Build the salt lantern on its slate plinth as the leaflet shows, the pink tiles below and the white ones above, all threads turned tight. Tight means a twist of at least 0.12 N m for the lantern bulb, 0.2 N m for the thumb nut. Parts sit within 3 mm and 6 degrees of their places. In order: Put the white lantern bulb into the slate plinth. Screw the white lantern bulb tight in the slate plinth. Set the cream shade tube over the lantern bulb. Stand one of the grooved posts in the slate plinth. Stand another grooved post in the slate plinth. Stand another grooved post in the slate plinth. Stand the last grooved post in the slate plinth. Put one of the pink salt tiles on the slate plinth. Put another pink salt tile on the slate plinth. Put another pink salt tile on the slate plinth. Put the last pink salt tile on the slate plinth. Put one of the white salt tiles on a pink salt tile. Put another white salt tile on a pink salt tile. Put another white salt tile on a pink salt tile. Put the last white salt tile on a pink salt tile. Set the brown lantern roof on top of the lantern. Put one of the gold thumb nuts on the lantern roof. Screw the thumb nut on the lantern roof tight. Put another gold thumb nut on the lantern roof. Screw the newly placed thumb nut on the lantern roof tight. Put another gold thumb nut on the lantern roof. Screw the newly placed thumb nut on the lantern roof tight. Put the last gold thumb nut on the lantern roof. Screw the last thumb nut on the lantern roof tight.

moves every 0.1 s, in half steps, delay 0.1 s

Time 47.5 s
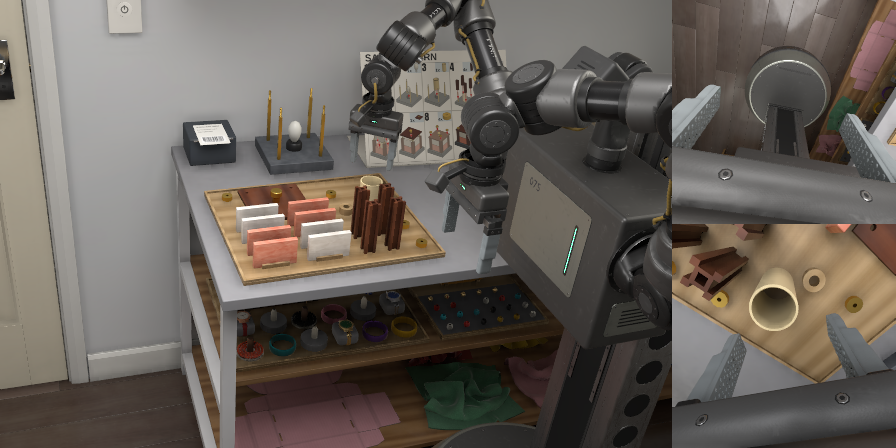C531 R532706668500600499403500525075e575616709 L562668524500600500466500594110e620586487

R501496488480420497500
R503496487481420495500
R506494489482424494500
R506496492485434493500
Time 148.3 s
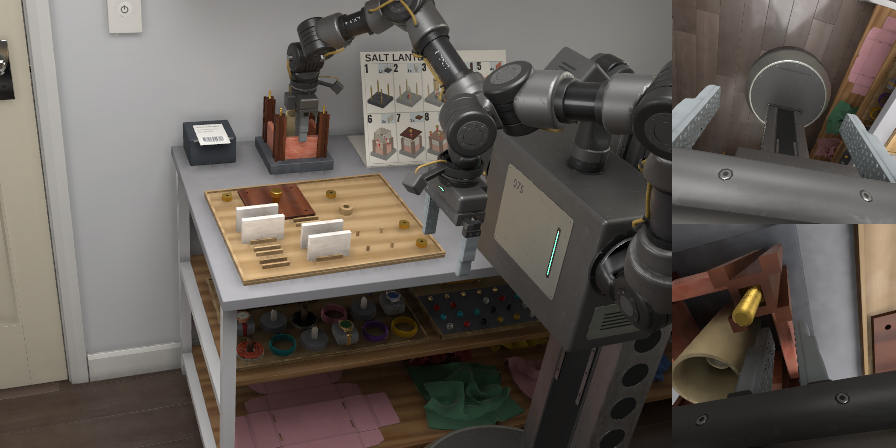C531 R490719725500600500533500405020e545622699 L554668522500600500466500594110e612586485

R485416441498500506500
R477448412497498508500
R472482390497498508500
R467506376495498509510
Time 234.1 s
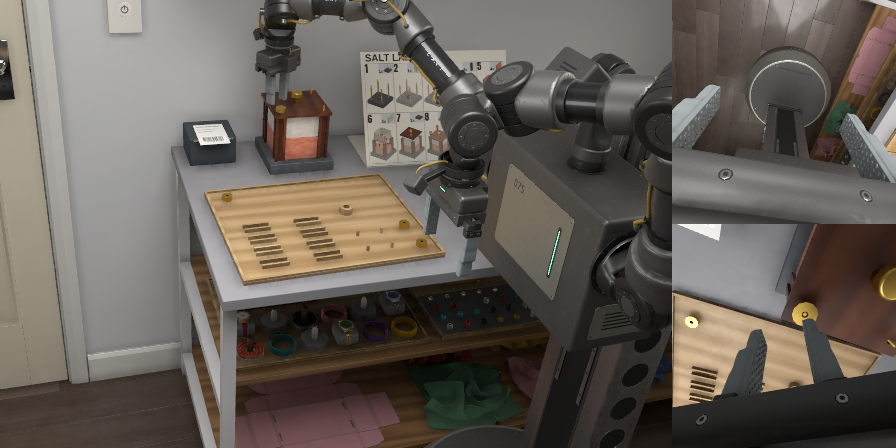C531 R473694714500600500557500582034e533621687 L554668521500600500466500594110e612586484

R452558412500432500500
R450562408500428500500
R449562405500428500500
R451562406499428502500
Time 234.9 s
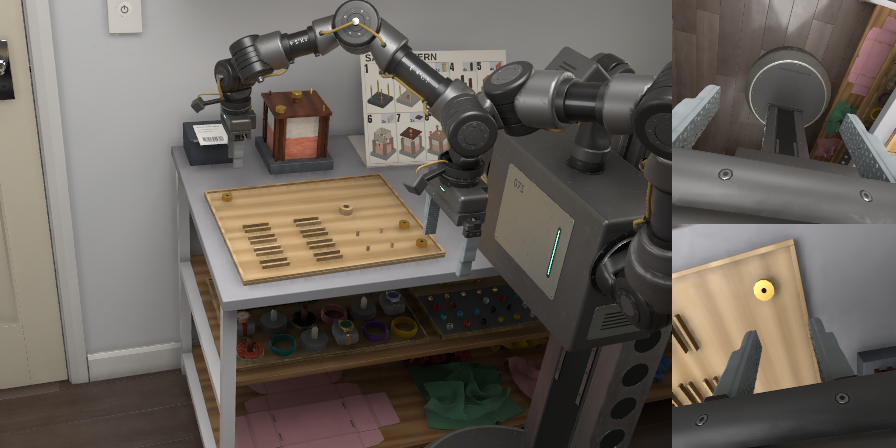C531 R452719677501600501461500592044e517629671 L554668522500600500466500594110e612586485

R489538479499482502500
R496522495
hold
hold
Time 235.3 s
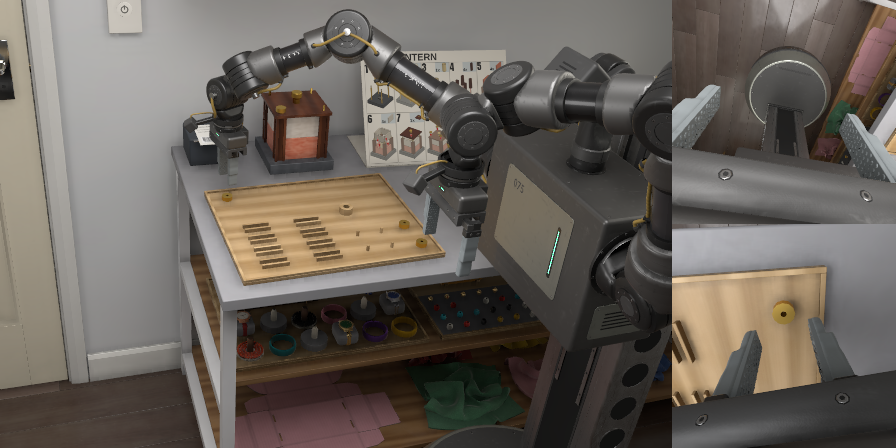C531 R450726673500600500450500587044e513633668 L554668522500600500466500594110e612586484

hold
hold
R500514500
R500532500
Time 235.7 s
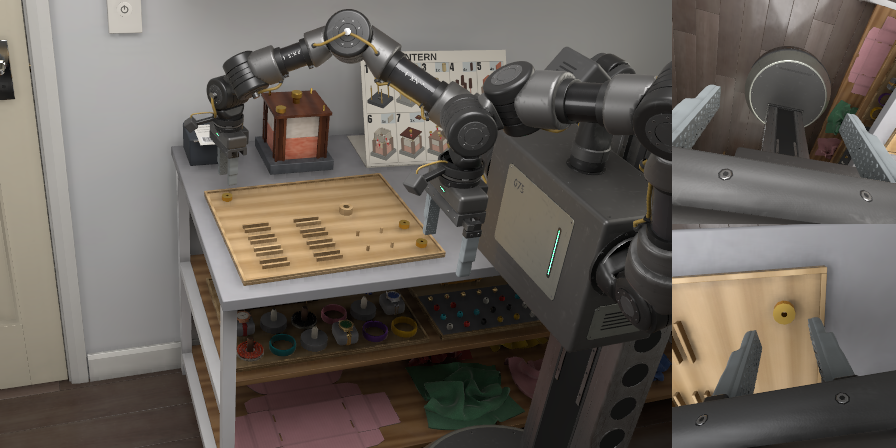C531 R450726672500600500450500587044e513633668 L554668521500600500466500594110e612586484

R500550500
R500556500
R500548500
R500532500
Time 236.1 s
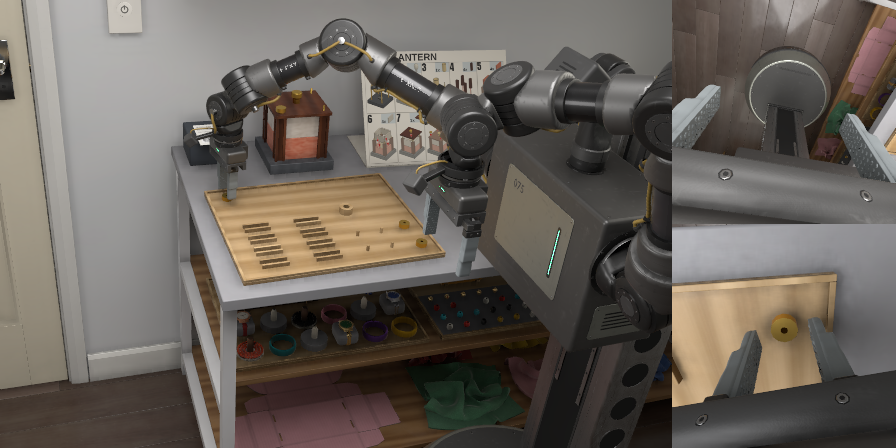C531 R450736672500600500450500587044e511638669 L554668522500600500466500594110e612586484

R500514500
hold
hold
R500500500500500500469
hold
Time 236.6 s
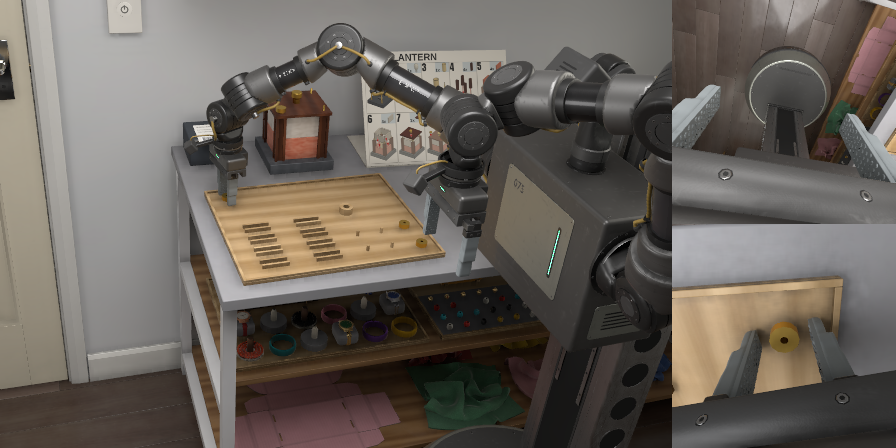C531 R450739672500600500450500587044e510641670 L554668521500600500466500594110e612586484

hold
hold
hold
hold
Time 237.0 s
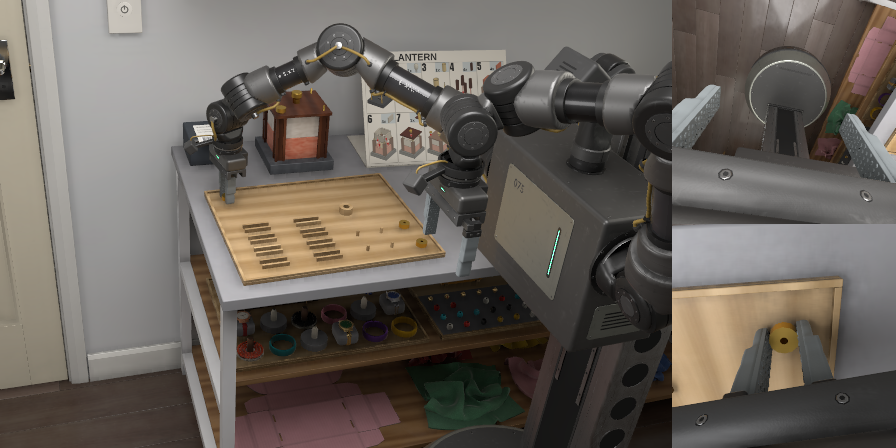C531 R450739673500600500450500587024e510641670 L554668522500600500466500594110e611586484

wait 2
R500474500
R500446500e513462490
R502414501500498500500
R503390502500494500500
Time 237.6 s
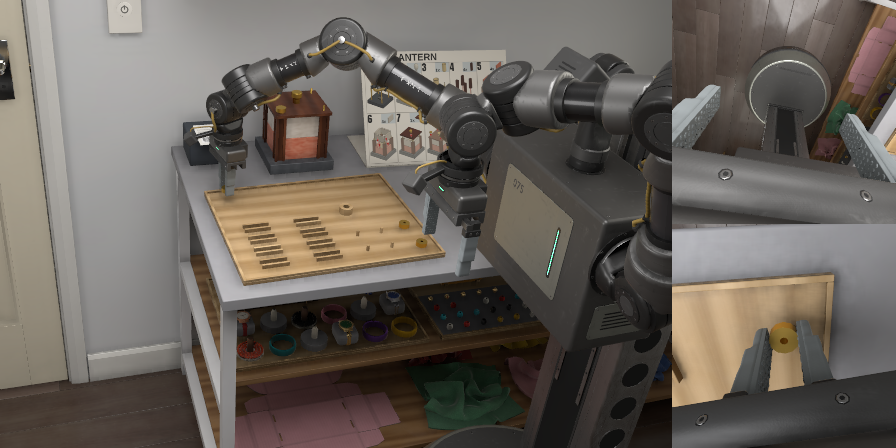C531 R450732673500600500450500587024e512638669 L554668522500600500466500594110e612586485

R507378518500478500500
R513384535501458498500
R520412556501436498500
R523440571500416500500
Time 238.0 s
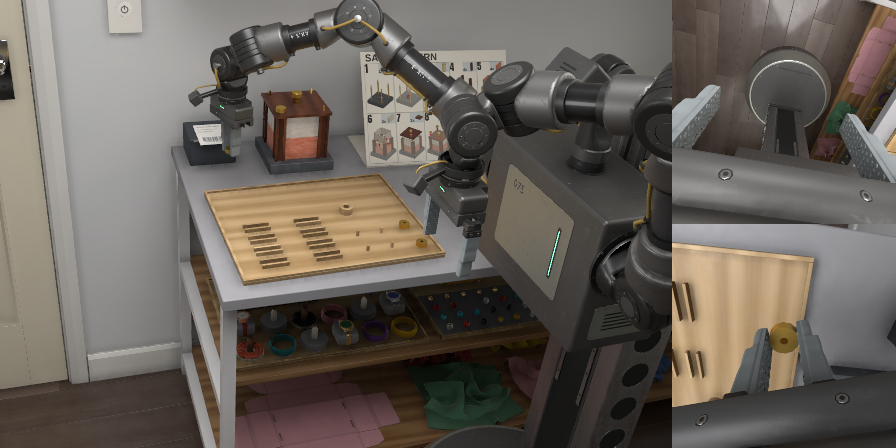C531 R452708678500600500432500573024e518624666 L554668521500600500466500594110e612586485

R525464582500404500500
R527478586500400500500
R528482588500398500500
R530482586502398501500
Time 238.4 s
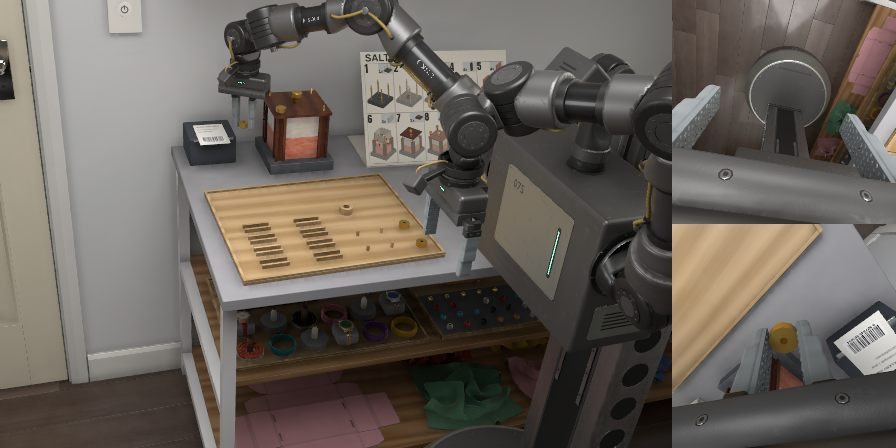C531 R457700695500600499401500511024e524618669 L554668522500600500466500594110e612586485

R530482586502398501500
R528482585502398501500
R530482586500398500500
R528482585500400500500
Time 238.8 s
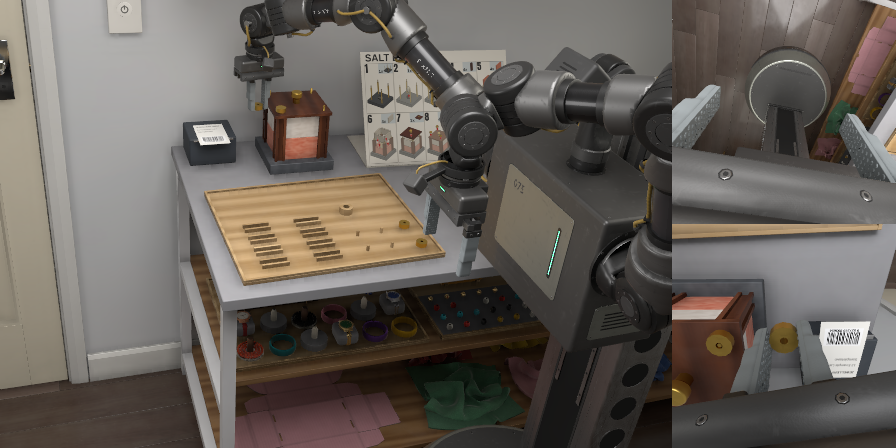C531 R464696714500600500421500439024e527618675 L554668521500600500466500594110e612586484

R528482585500400500500
R530482586502398501500
R528482585500400500500
R528482585500400500500
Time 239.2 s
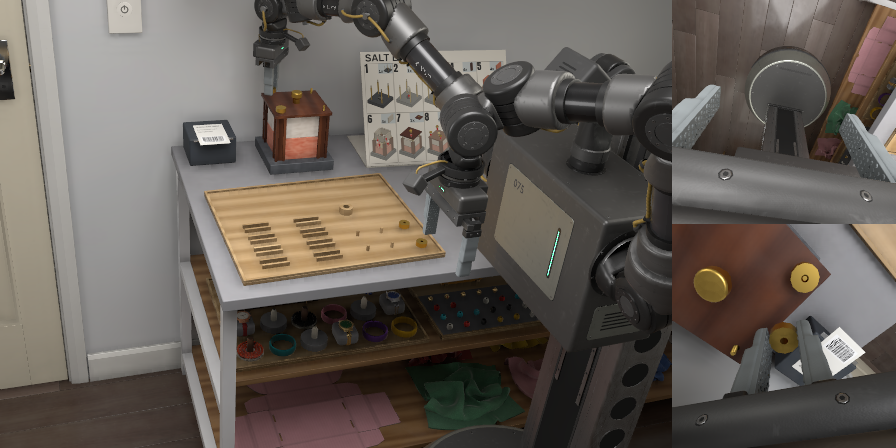C531 R470692732500600500483500401024e530622683 L554668522500600500466500594110e612586484

R527484579500406500500
R523488568500418500500
R518494549500442500500
R511502529500466500500
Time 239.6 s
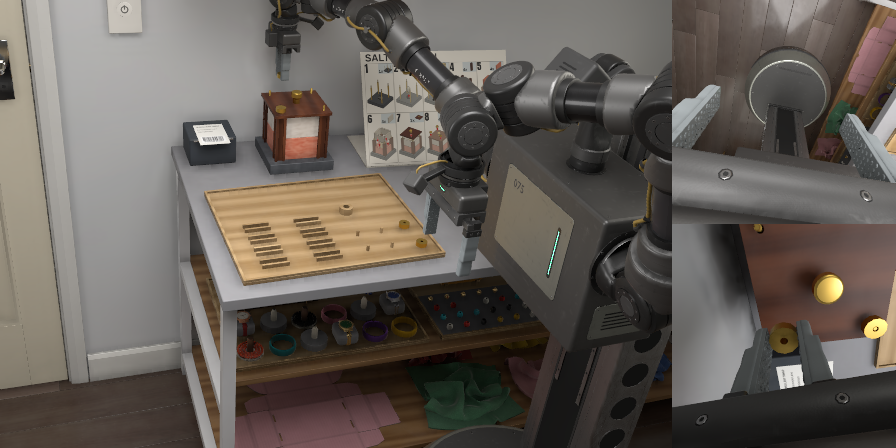C531 R476689748500600500547500412024e533634697 L554668522500600500466500594110e612586484

R503502510500484500500
R500500503
hold
hold
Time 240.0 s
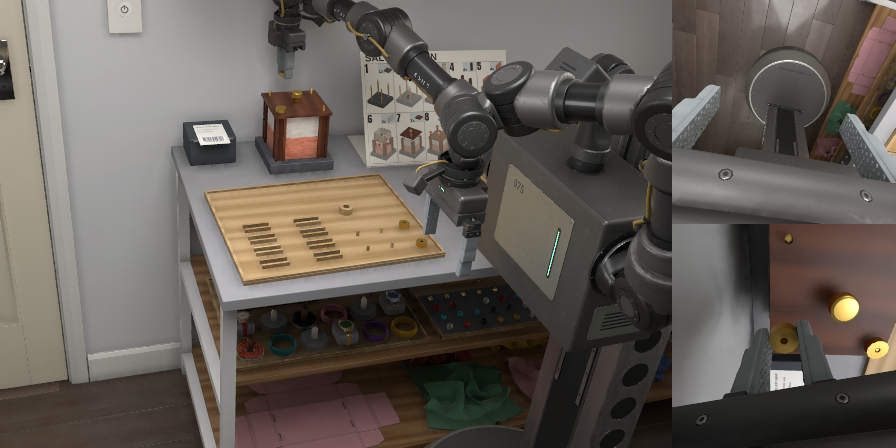C531 R476690750500600500556500417024e533640700 L554668521500600500466500594110e612586485

B501500500
B509500500
B520500500
B526500499
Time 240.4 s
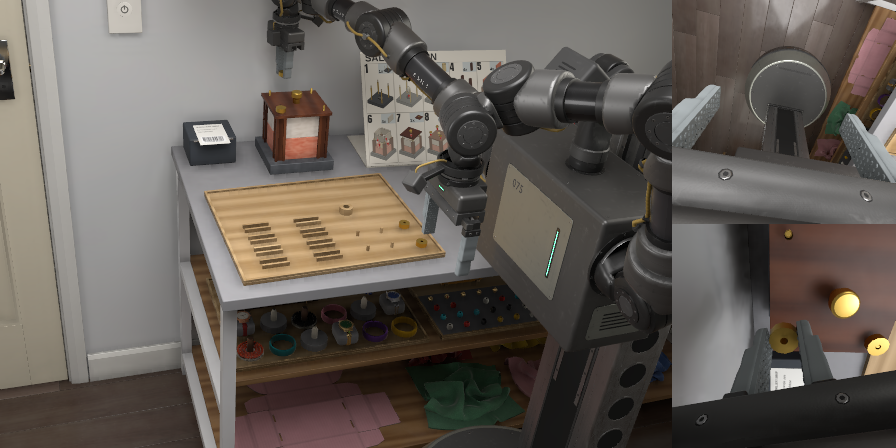C531 R475689750500600500556500417024e532640700 L553668521500600500466500594110e610586484

B520500499
hold
hold
hold
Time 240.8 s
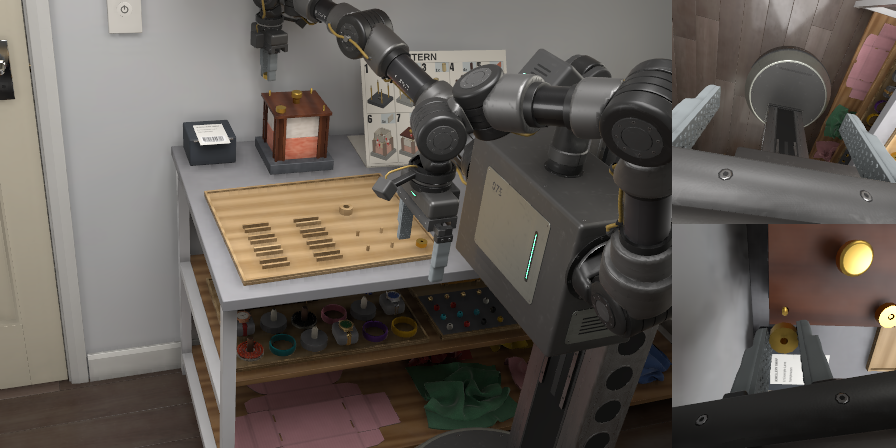C531 R467690747501600500556500417024e524640697 L544669518501600500466500594110e603586481

hold
hold
hold
hold
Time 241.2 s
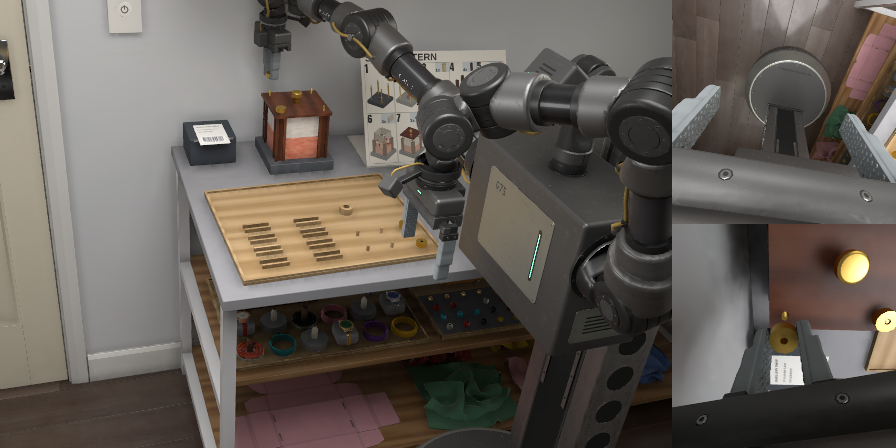C531 R467690747500600500556500417024e525640697 L545669518500600500466500594110e603586481

hold
hold
hold
R498516499
